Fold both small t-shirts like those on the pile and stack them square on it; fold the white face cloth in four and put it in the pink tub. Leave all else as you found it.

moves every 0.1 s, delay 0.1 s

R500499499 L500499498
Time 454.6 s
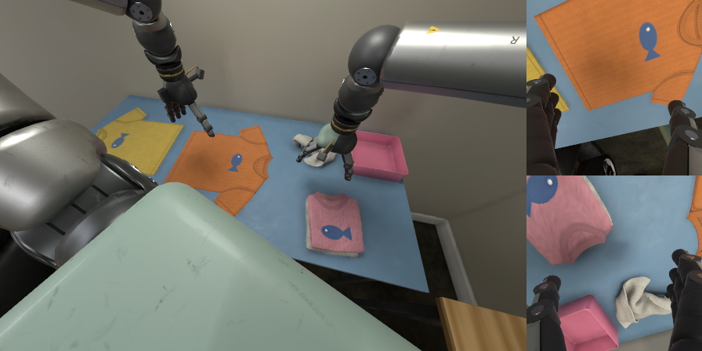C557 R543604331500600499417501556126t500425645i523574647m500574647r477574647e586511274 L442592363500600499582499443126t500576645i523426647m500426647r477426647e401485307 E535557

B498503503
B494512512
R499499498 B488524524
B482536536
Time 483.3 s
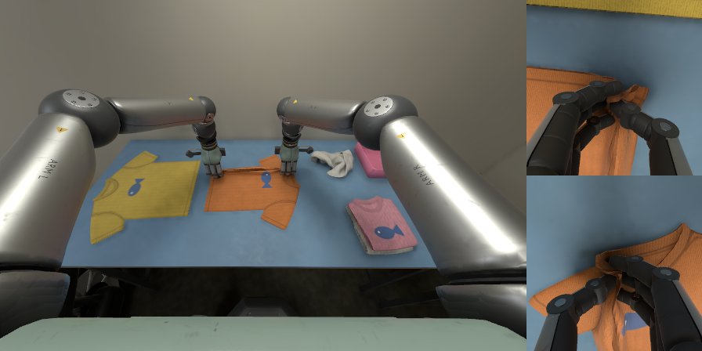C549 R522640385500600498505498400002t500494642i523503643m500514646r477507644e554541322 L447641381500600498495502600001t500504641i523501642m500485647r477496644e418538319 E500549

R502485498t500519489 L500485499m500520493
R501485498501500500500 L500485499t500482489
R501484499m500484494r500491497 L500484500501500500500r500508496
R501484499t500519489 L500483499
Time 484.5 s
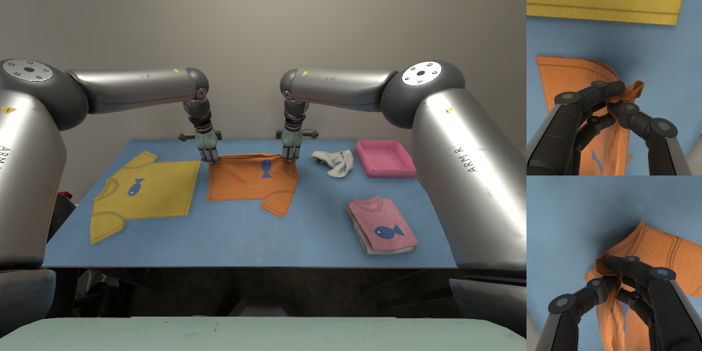C549 R522620386500600504504504400002t500494642i523500642m500514647r477506645e560528320 L447621383500600504496496600001t500503642i523503641m500484648r477496644e413526316 E500549

R501479503504500500500 L500479504504500500500e503486497
R501478503504501500500 L501478504503501500500
R502478504503501500500 L501477505503501500500
R502478505503500500500 L501477505504500500500
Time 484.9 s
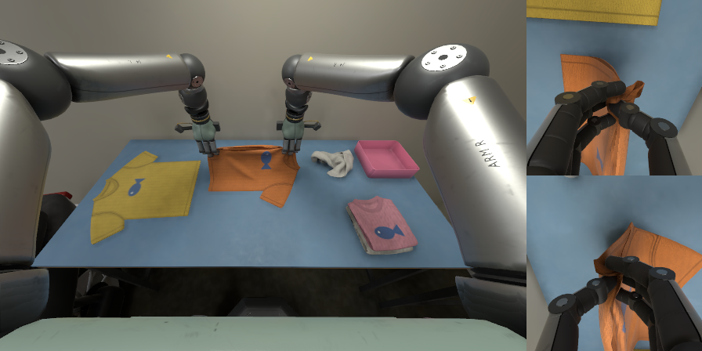C549 R522611388500600510503510401002t500494642i523499642m500514647r477506645e562522318 L447612385500600509497491600001t500503642i523503641m500485648r477497644e413520314 E500549

R501478505504500500500 L500478506504500501500
R501477505504500500500 L500478506503500501500
R502478505503501500500 L501478507503500500500
R502478506503501500500 L501478507504500500500
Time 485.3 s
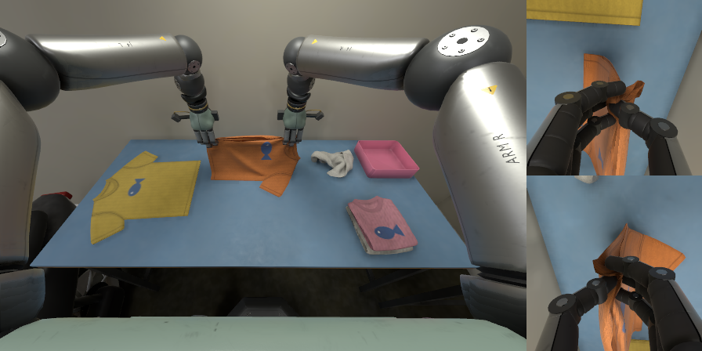C549 R523602391500599515503515401002t500494642i523499642m500514647r477506645e562518317 L447602389500599514497486599001t500503642i523503641m500485648r477497644e413516312 E500549

R501479506504500500500 L500479507504500500500
R501479507504500500500 L500479507504501500500
R501481506503501500500 L500481507503501500500
R501482506503501500500 L501481508503500500500
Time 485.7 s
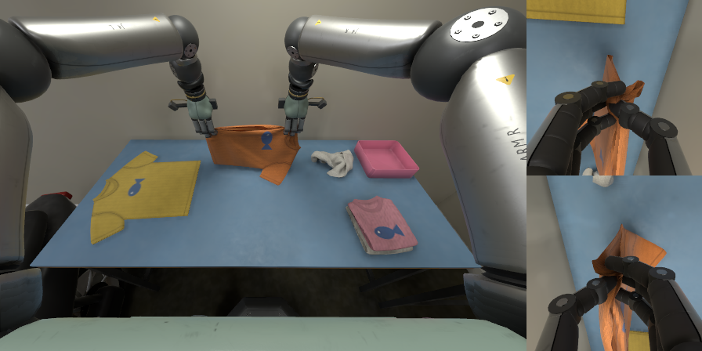C549 R523592394500598520502520402002t500494642i523499642m500514647r477506645e561514315 L447593392500598520498480598001t500503642i523503641m500485648r477497644e414512311 E500549

R501483507504500500500 L501483508504500500500
R502484507504500500500 L501484508504500500500
R502484507504500500500 L500484508504500500500
R501485508504501500500 L500485508504500501500
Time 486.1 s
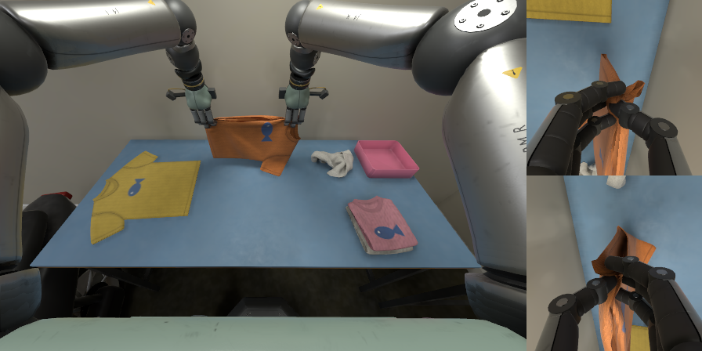C549 R523585398500597524502524403002t500494642i523499642m500514647r477505645e559511314 L448586397500597525498476597001t500503642i523503641m500485648r477497644e416510310 E500549

R501486509504501500500 L500486510504500501500
R501487510504500500500 L500487512504500500500
R501487512504500500500 L501487513504501500500
R501487513504500500500 L500487513504501500500
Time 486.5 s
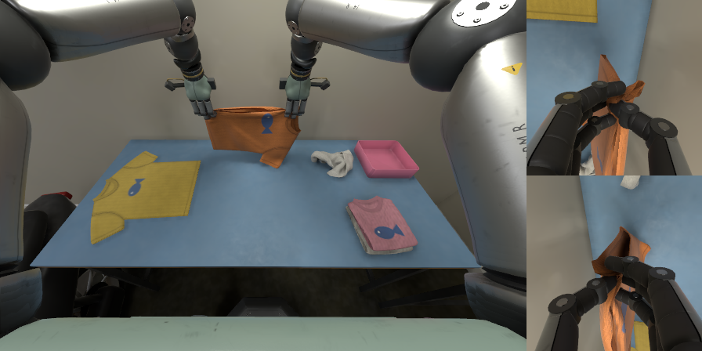C549 R523579403500595530501530405002t500494642i523499642m500514647r477505645e557510313 L448580402500595530498470595001t500503642i523503641m500485648r477497644e419508310 E500549

R501488513504500500500 L500487514504500500500
R502488513504501500500 L501487514504500500500
R502489513504501500500 L501488514504500500500
R501489513504500500500 L500489515504500500500
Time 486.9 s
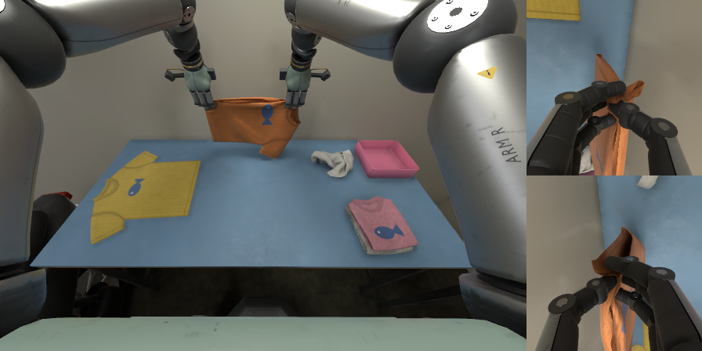C549 R524574410501594535501535406002t500494642i523499642m500514647r477505645e551511314 L448574409500594535499465594001t500503642i523503641m500485648r477497644e424508311 E500549

R501489512504500500500 L500490513504500500500
R501490512505501500500 L501490512504500501500
R501491511505501500500 L500490511504500501500
R502493509504500500500 L501492510504500500500
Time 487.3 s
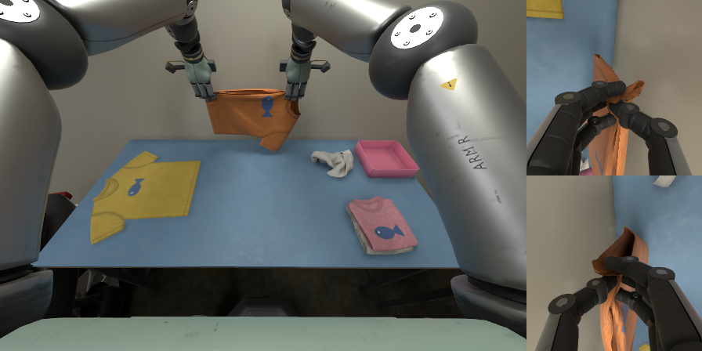C549 R523569416501591540500540409002t500494642i523499642m500514647r477505645e545513314 L448570416500592540500460592001t500503642i523503641m500485648r477497644e430509313 E500549

R502494506504500500500 L501493508504500500500
R501494504504500500500 L500495506504500500500
R502495502503501501500 L499496503504500500500
hold
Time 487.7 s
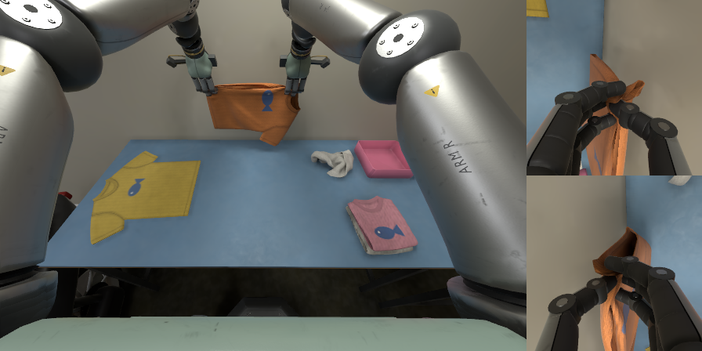C549 R524567421501589545500545411002t500494642i523499642m500514647r477505645e542515314 L448567421500589545500455589000t500503642i523503641m500485648r477497644e432510313 E500549

R501500497501500500500
hold
hold
L501499497
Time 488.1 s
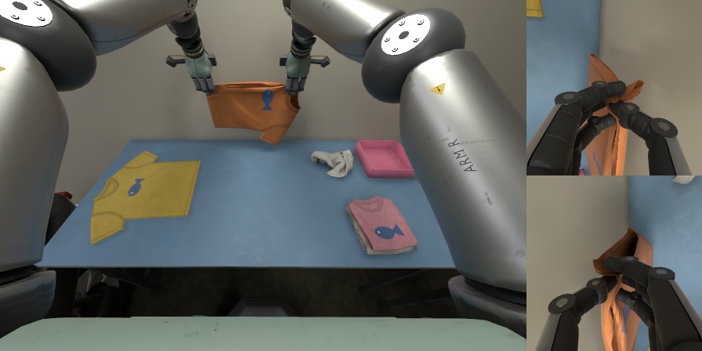C549 R523566421500588547500547412002t500494642i523499642m500514647r477505645e543514314 L448567421500588547500453588000t500503642i523503641m500485648r477497644e431510313 E500549

hold
hold
hold
hold
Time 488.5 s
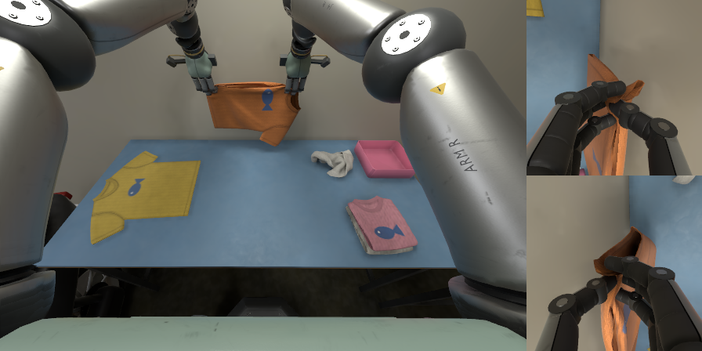C549 R524566421500588547500547412002t500494642i523499642m500514647r477505645e543514314 L448567421500588547500453588000t500503642i523503641m500485648r477497644e431510313 E500549

hold
hold
hold
hold
hold
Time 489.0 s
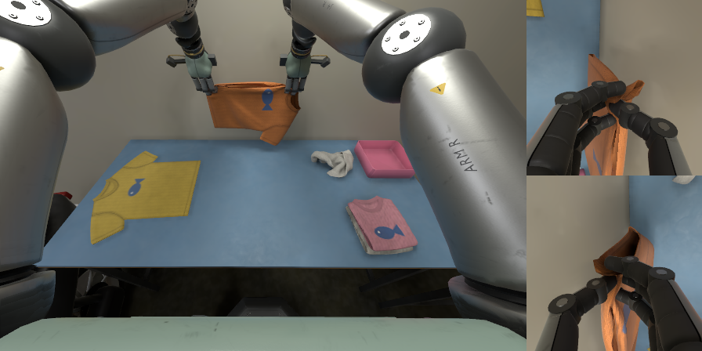C549 R524566421500588547500547412002t500494642i523499642m500514647r477505645e543514314 L448567421500588547500453588000t500503642i523503641m500485648r477497644e431510313 E500549

hold
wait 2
R502503495 L500503496
R502506493 L500506494
R502509491 L500508492
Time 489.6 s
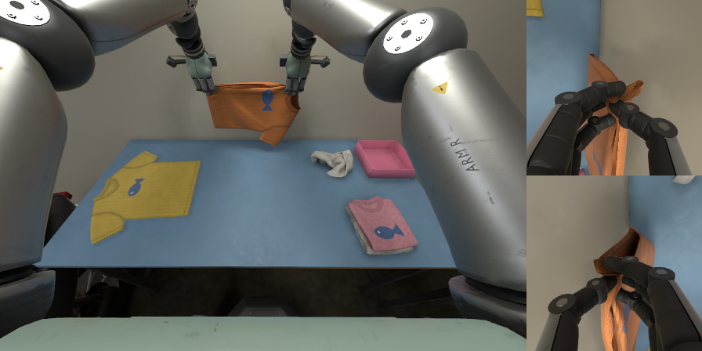C549 R524567421500588547500547412002t500494642i523499642m500514647r477505645e544514314 L448567421500588547500453588000t500503642i523503641m500485648r477497644e430510313 E500549

R501510489 L500509490
R501511488 L500511488
R501512487 L500513487
R501513487 L500513488
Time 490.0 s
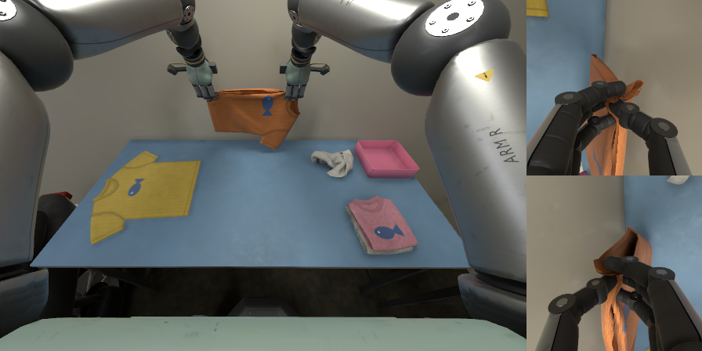C549 R524571418500588547500547412002t500494642i523499642m500514647r477505645e553512314 L448572417500588547500453588000t500503642i523503641m500485648r477497644e423509312 E500549

R500513486 L500514487
R501513486 L500514486
R501512486501500500500 L500513486501500500500
R501513484502500500500 L500513485
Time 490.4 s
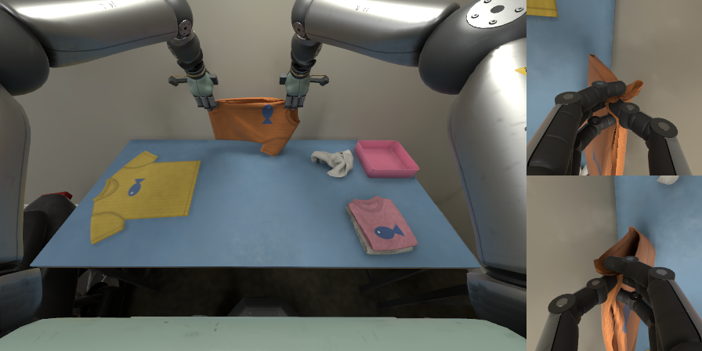C549 R524577412500588547500547412002t500494642i523499642m500514647r477505645e562511314 L448578412500588547500453588000t500503642i523503641m500485648r477497644e415510310 E500549

R500514483 L500514483501500500500
R500514483 L500514483
R500515481501500500500 L500515482501500500500
R501516480 L500516481501500500500
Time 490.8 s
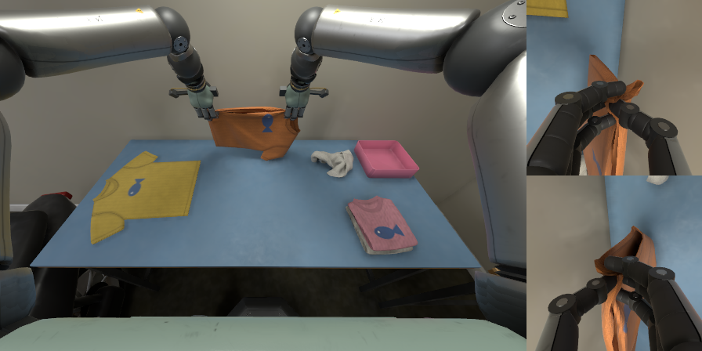C549 R524584406500587549500549413002t500494642i523499642m500514647r477505645e570511313 L448585406500587549500451587000t500503642i523503641m500485648r477497644e408512308 E500549

R501516480501500500500e513503498 L500516479501500500500
R501516480501500500500e512503498 L500516479501500500500
R501516479501500500500e512505499 L500516479501500500500
R500516479501500500500e511505499 L500516479501500500500
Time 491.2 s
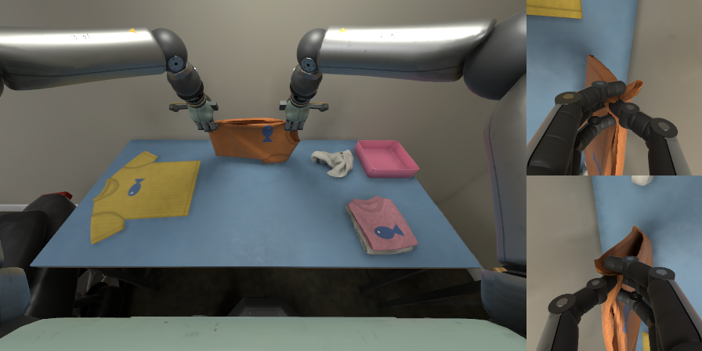C549 R524591398500586550500550414002t500494642i523499642m500514647r477505645e577512312 L448592398500587550500450587000t500503642i523503641m500485648r477497644e401514306 E500549

R500516479501500500500e510505499 L500516479501500500500
R500516480501500500500e508506500 L500516480501500500500
R501517480501500500500e508506500 L500516480501500500500
R501516480501500500500 L500516480502500500500
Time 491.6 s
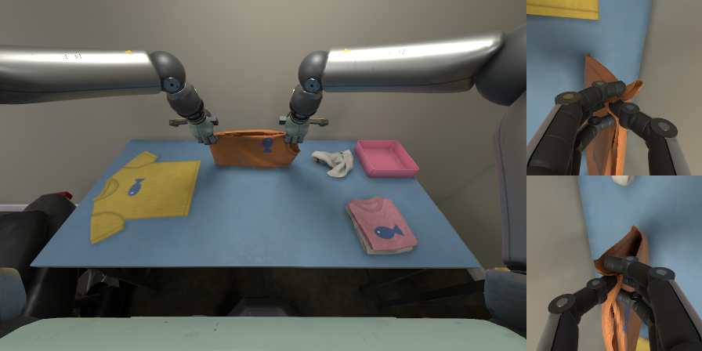C549 R524598389500585552500552415002t500494642i523499642m500514647r477505645e582514311 L448600389500586551500449586000t500503642i523503641m500485648r477497644e395516304 E500549

R501515480501500500500 L500516480
R500515480502500500500 L501515481501500500500
R500516481 L501515481502500500500
R501517481502500500500 L500516481502500500500
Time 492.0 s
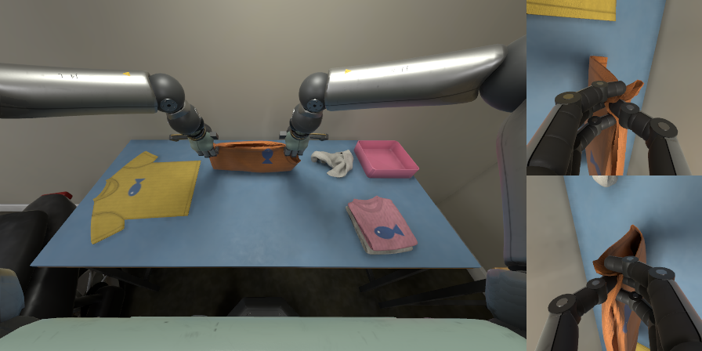C549 R524606381500584554500554416002t500494642i523499642m500514647r477505645e585516311 L448607381500585553500447585000t500503642i523503641m500485648r477497644e391519303 E500549

R501516481502500500500 L500516481502500500500
R500516480502500500500 L500517480502500500500
R500517479502500500500 L500517480502500500500e497506500
R500517480502500500500 L500516480502500500500
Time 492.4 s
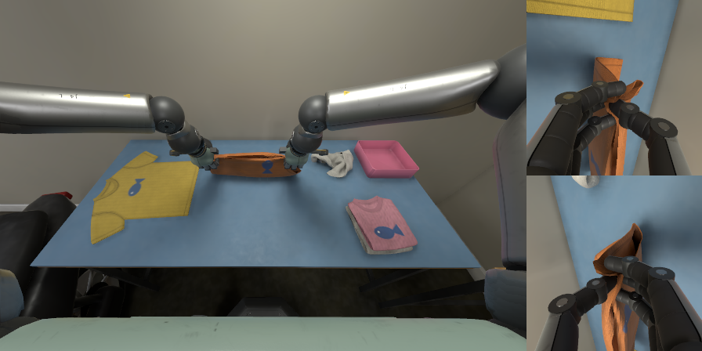C549 R524613373500583556500556417002t500494642i523499642m500514647r477505645e587520312 L448615373500583556500444583000t500503642i523503641m500485648r477497644e388523302 E500549

R501517480502500500500 L501516480502500500500
R500517480502500500500e496508504 L500517480502500500500
R500517480502500500500e495507504 L500517480502500501500
R500515481502500500500 L500516481502500501500
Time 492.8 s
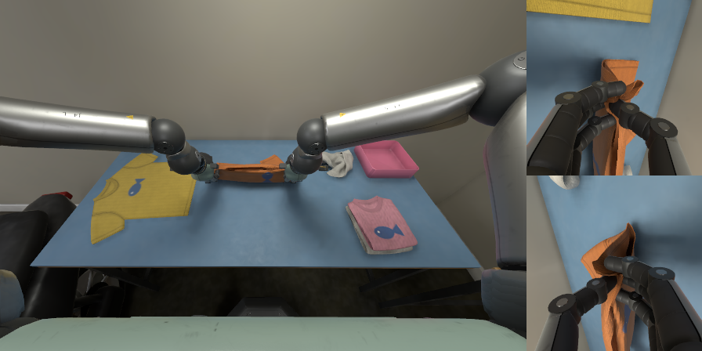C549 R524621364500581559500559419002t500494642i523499642m500514647r477505644e586523313 L448622364500581558500442581000t500503642i523503641m500485648r477497644e386526302 E500549

R501515481502500500500 L501516481502500500500e495517501
R501515481502500500500 L500515481502500500500e491523499
R500514482502500500500 L500514482502500500500e494520500
R500513482502500500500 L500513483502500500500e498512501
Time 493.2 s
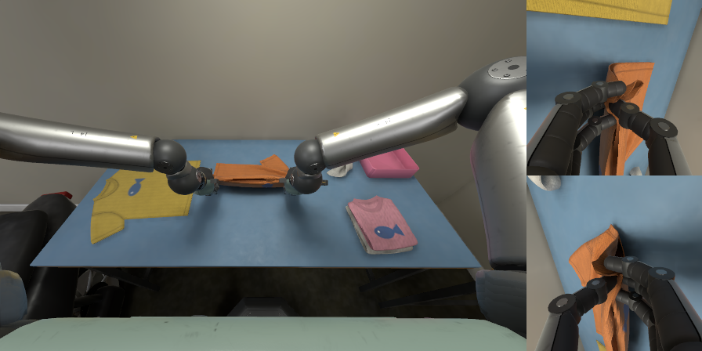C549 R524628356500579561500561421002t500494642i523499642m500514647r477505644e584526315 L448629356500579561500439579000t500503642i523503641m500485648r477498644e384533302 E500549

R501513482502501500500 L501512483503500500500
R501511484503501500500 L501511483
R500510484 L500510484502500500500e496516499
R500508485501500500500 L500508485e494518496
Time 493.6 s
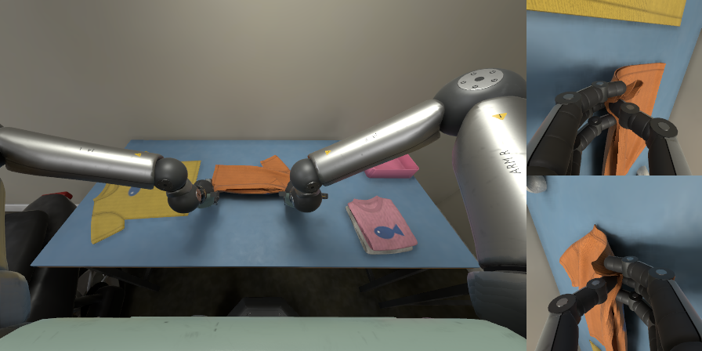C549 R524634349500577564500564423002t500494642i523498642m500514647r477505644e580531318 L448635349500577563500437577000t500503642i523503641m500485648r477498644e384538303 E500549

R500508485 L500507486e496515499
R501507485 L501507486e500510500
R501506487 L501506487e502505501
R501505489 L501505489e502504502
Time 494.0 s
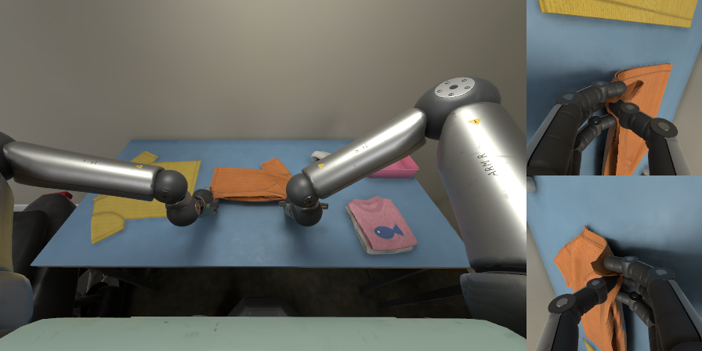C549 R524638343500577564500564423002t500494642i523498642m500514647r477505644e576534319 L448639343500577564500436577000t500503642i523503641m500485648r477498644e382544302 E500549

R500504491 L501503491
L500501494
R501500498
hold
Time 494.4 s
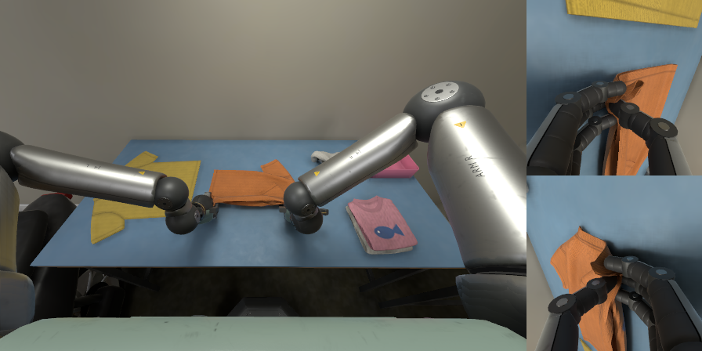C549 R524640340500577564500564423002t500494642i523498642m500514647r477505644e573535320 L448641340500577564500436577000t500503642i523503641m500485648r477498643e383545303 E500549

hold
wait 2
L501499500
hold
hold
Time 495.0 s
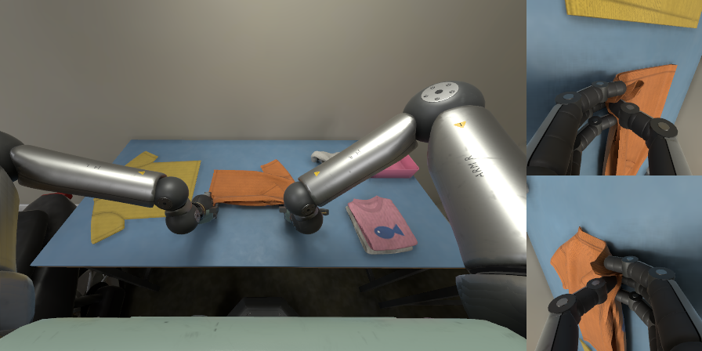C549 R524640340500577564500564423002t500494642i523498642m500514647r477505644e573535320 L448641340500577564500436577000t500503642i523503641m500485648r477498643e383545303 E500549

hold
Rt500519489i500499499m500483493r500492496 Lt500483489i500500501m500520492r500506497
R500498498t500509495i500504502m500489496r500498499 Lt500493496i500495503m500514495r500501500
Rt500495501i500513504m500497499r500506501 L501498498t500507502i500486505m500505498r500491503
R501498498t500493503i500512505m500498500r500506502 L501497498t500509503i500487505m500505499r500492503
R501498498t500488503i500516504m500501500r500509502 L501497499t500513503i500485504m500502499r500489503
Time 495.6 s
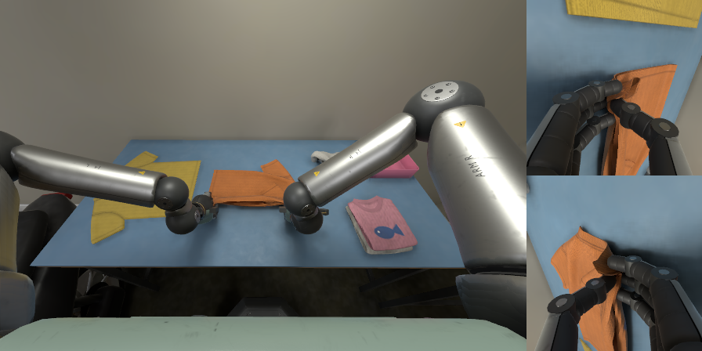C549 R524639340500577564500564423004t500492643i523505644m500514647r477508645e573535320 L448640340500577564500436577002t500506643i523496644m500486648r477494645e383545303 E500549

R500497498t500491502i500509502m500500499r500505501 L501497499t500509502i500493502m500503499r500496501
Rt500492501i500507501m500503500r500505501 L501497498t500508501i500494500m500498499r500495500
R500497498t500499500i500500499m500501500r500501500 L501497498t500502500i500499500m500499500r500499500
R500497498t500498499i500502499m500504500r500503500 L501497498t500503500i500497500m500495500r500496500
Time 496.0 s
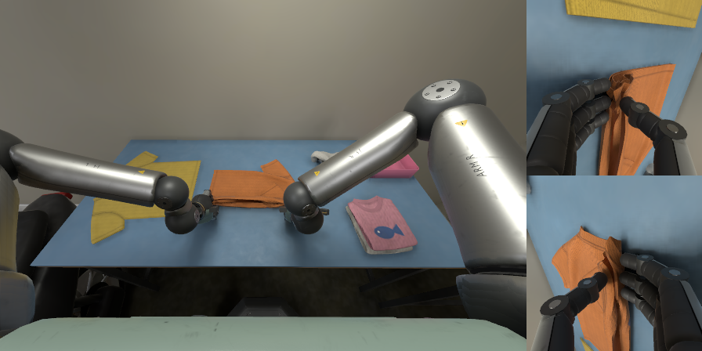C549 R524639340500577564500564423015t500482645i523516647m500514646r477515647e573535320 L448639340500577564500436577011t500516645i523486647m500488646r477487647e383545303 E500549

R500497498t500500499i500500499m500502500r500501500 L501496498t500501500i500499500m500497500r500498500
R500496498t500496500i500504500m500505500r500505500 L501496498500501500500t500504500i500495500m500494500r500495500
R500496498t500498500i500502501m500502500r500502500 L501497497t500501500i500499500m500498500r500499500
R500496497t500495500i500505501m500504500r500505500 L501496497t500504500i500496500m500496500r500496500
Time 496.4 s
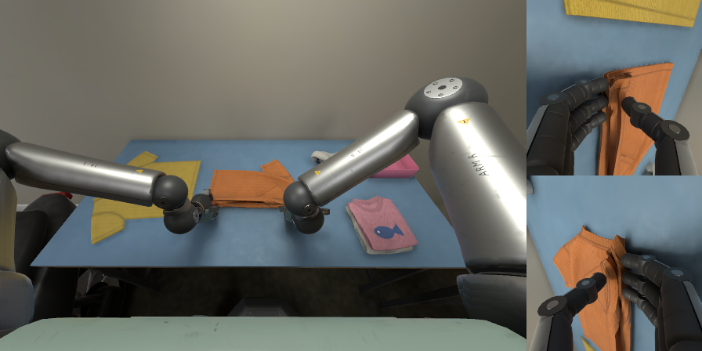C549 R524637339500577564500564423019t500481645i523518646m500518647r477518647e572534320 L448638339500577564500436577018t500518645i523483647m500483646r477483647e383544303 E500549

R500496497t500498500i500502500m500501500r500501500 L501495497t500501500i500499500m500499500r500499500
R500494496t500496500i500504500m500504500r500504500 L501494495t500504500i500495500m500496500r500495500
R501492494499500500500t500499500i500501500m500501500r500501500 L501492493499500500500t500501500i500499500m500499500r500499500
R501490490498499500500t500496500i500504500m500505500r500504500e501488497 L501490491498500500500t500504500i500496500m500496500r500496500
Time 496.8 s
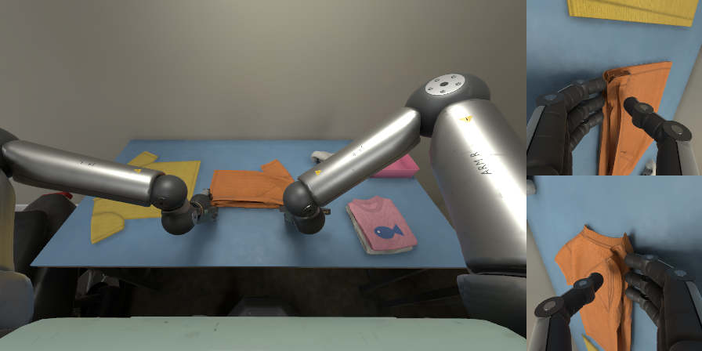C549 R524635338500577564500564423026t500477645i523521647m500521647r477521647e572532320 L448636338500577564500436577023t500521645i523480647m500481646r477480647e383543303 E500549

R500489487498500500500t500499500i500501500m500501500r500501500e496483498 L501488488498500500500t500501500i500499500m500499500r500499500
R500488487498500500500t500495500i500504500m500504500r500504500e494482497 L501488487498499501500t500504500i500496500m500496500r500496500
R500488487498500500500t500499500i500501500m500501500r500501500e494481496 L501488488498499501500t500501500i500499500m500499500r500499500
R501490489497500500500t500496500i500504500m500504500r500504500e496483495 L501490489497500500500t500504500i500496500m500496500r500496500
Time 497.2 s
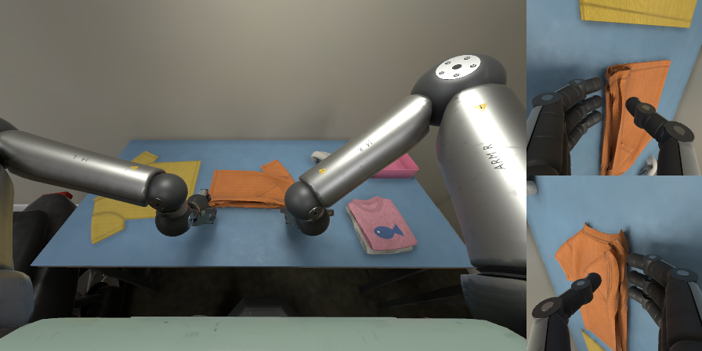C549 R524631333500579562500562421031t500474645i523524647m500524647r477524647e570526319 L449632333500579561500439579028t500524645i523478647m500478647r477477647e386538305 E500549

R500492491t500494500i500506500m500506500r500506500 L500492491t500507500i500494500m500493500r500494500
R500496495499500500500 L500496495499500500500t500508500i500493500m500492500r500493500
R500499498499500500500
L501499499
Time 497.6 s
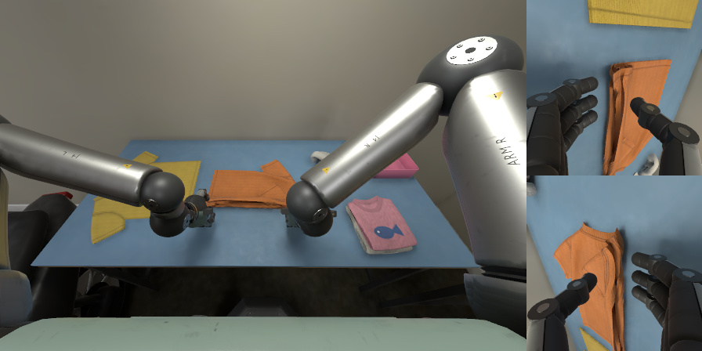C549 R524628330500580559501559420042t500469645i523529647m500529647r477529647e568521318 L448629330500581559500441581041t500530645i523472647m500471647r477472647e386535305 E500549

Lm500499500
R500498499 L501498499
R500495501497500500500 L501494501497500501500
R500490503494500500500 L501489503494500500500
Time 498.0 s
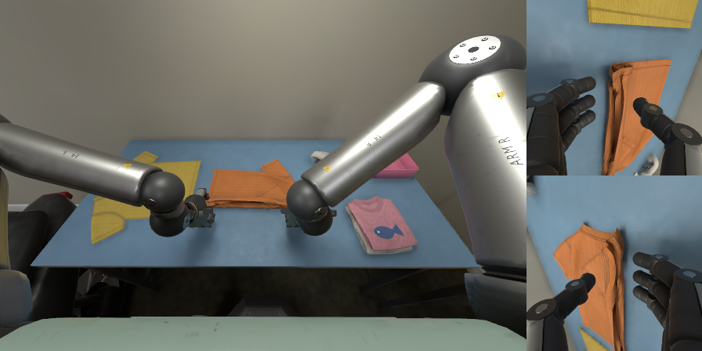C549 R524628330500581559501559419044t500468645i523530647m500530647r477530647e569521317 L448629330500581559500441581045t500532645i523470647m500469647r477470647e386535304 E500549

R500485505493500500500 L502483505493500500500
R499482506493500501500 L501480506493499500500
R499481508493500501500 L501480508493499500500
R499481510493500500500 L501480510493500500500
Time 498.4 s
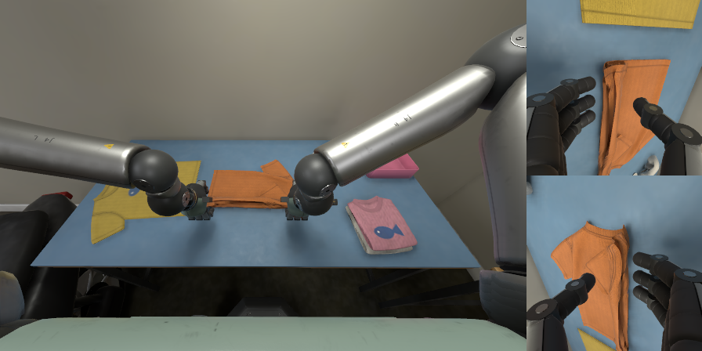C549 R523622333500587550500550413044t500468645i523530647m500530647r477530647e579516314 L449622333500587550500450587045t500532645i523470647m500469647r477470647e383530301 E500549

R499486511493500500500 L501484510493500500500
R498490513493500500500 L501489511493500500500
R498494516493500500500 L501494514493500500500
R498498521493501500500 L501497518492500500500e505497503
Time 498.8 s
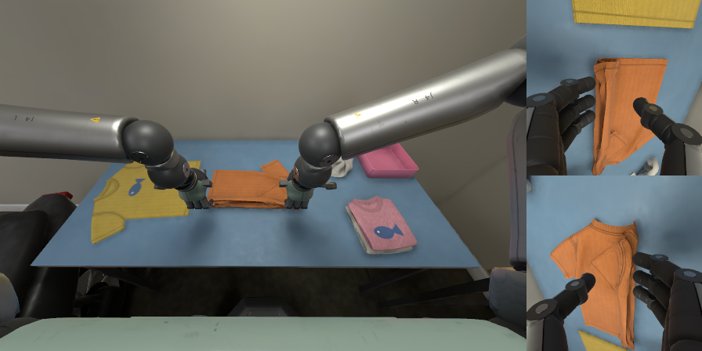C549 R522616339500592540500540408044t500468645i523530647m500530647r477530647e585513310 L449616338500592540500460592045t500532645i523470647m500469647r477470647e382525298 E500549

R497500528493501500500 L501499523492500500500e508497506
R496499534492500500500 L501499528492500500500
R497499539492500501500e489505506 L501499530492500500500
R496499543493500501500 L501499532493500500500
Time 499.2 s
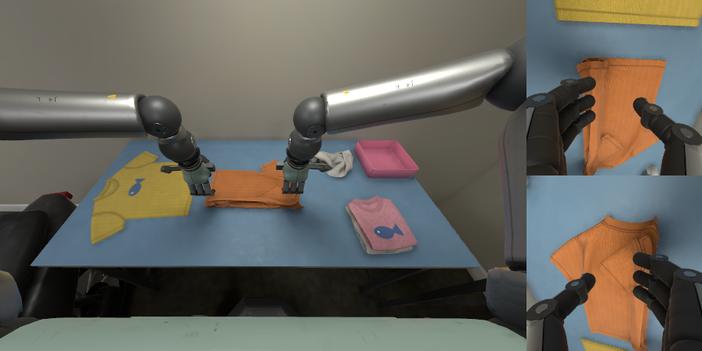C549 R521616352500596528500528404044t500468645i523530647m500530647r477530647e585515311 L449616349500596528500472596045t500532645i523470647m500469647r477470647e385524300 E500549

R496499546493500500500 L501498535493500500500
R496499546493500500500 L501499535493500500500
R496499546493500500500 L502499534493500500500e529497517
R496499544493500500500 L501499532493500500500e534491516
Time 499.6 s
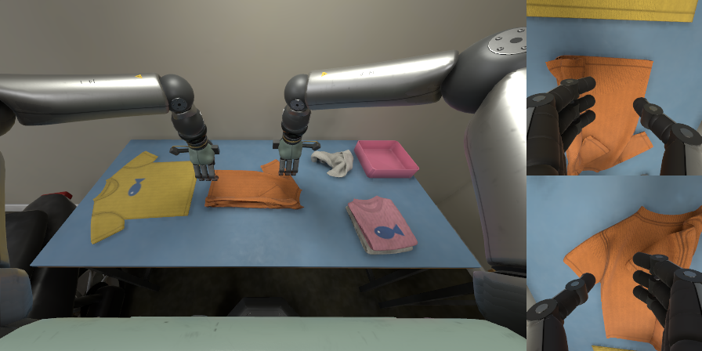C549 R518616372500599517500517401044t500468645i523530647m500530647r477530647e575518315 L450616364500599517500483599045t500532645i523470647m500469647r477470647e393525306 E500549

R497499539493500500500 L501498530493500500500e536494516
R498499534493500500500 L501498526493499500500
R499499528494500500500 L501499520493499500500
R499498522494500500500e441528501 L500499515493500500500
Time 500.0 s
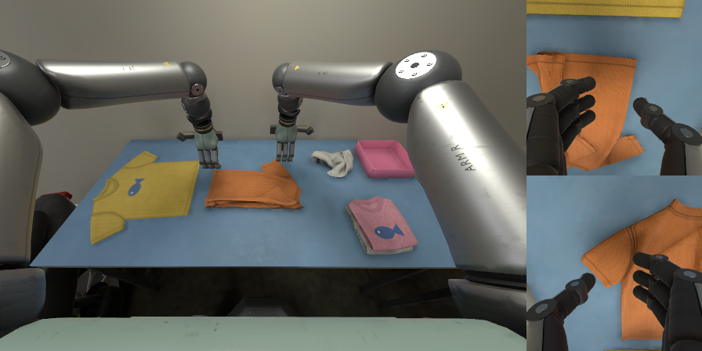C549 R517617388500600504500504400044t500468645i523530647m500530647r477530647e555525319 L450616377500600505500495600045t500532645i523470647m500469647r477470647e408523313 E500549

R498496512 L501498508
hold
L501498498
hold
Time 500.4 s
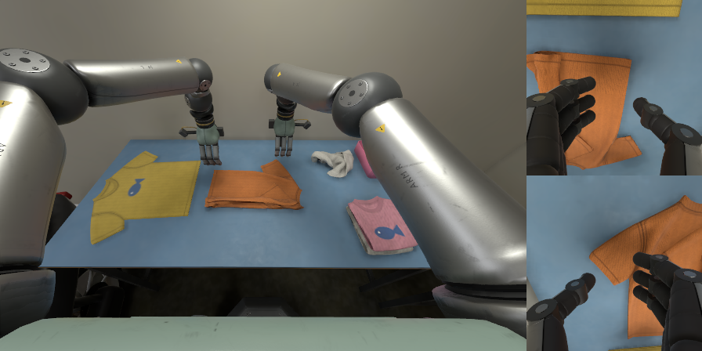C549 R516616393500600500500500400044t500468645i523530647m500530647r477530647e539532319 L450616380500600500500500600045t500532645i523470647m500469647r477470647e416524316 E500549

hold
hold
R501501498 L500500499
R502501497 L500500498
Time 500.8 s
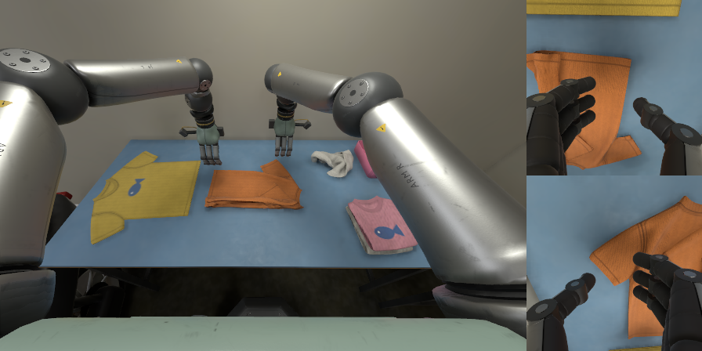C549 R516616393500600500500500400044t500468645i523530647m500530647r477530647e539532319 L450616380500600500500500600045t500532645i523470647m500469647r477470647e416524316 E500549

hold
hold
hold
hold
R502499496 L501499498 B501501500
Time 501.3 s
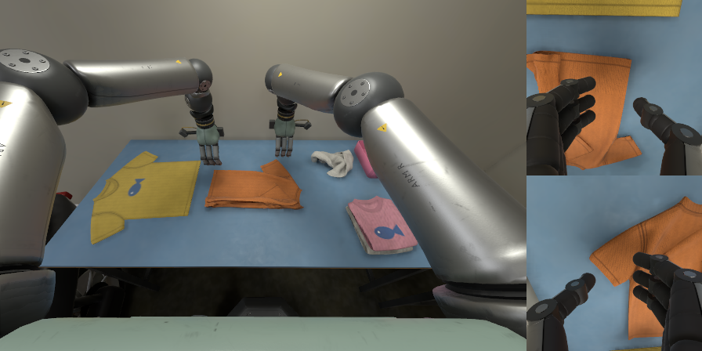C549 R516617393500600500500500400044t500468645i523530647m500530647r477530647e540532319 L450616380500600500500500600045t500532645i523470647m500469647r477470647e416524316 E500549

R503499494 L503499496 B503502500
R505500493 L504499494 B505504500
R506500492 L505500492 B506505500
R507499490 L506500491 B508506500
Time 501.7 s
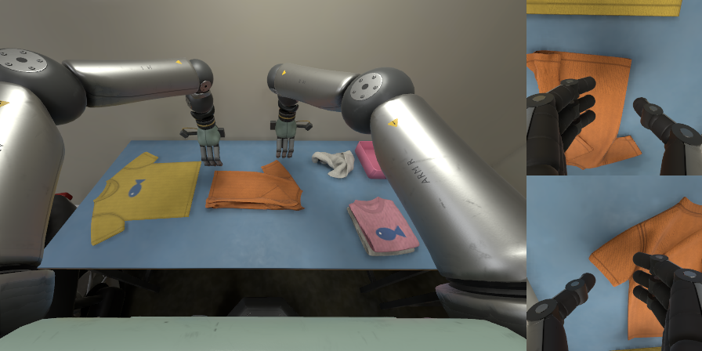C549 R517617392500600500500500400044t500468645i523530647m500530647r477530647e543531319 L451616379500600500500500600045t500532645i523470647m500469647r477470647e415524316 E500549

R508499487 L507499489 B510507500
R510500486 L509499487 B511508500
R510500487 L509500487 B512509500
R509499486 L509499487 B512509501
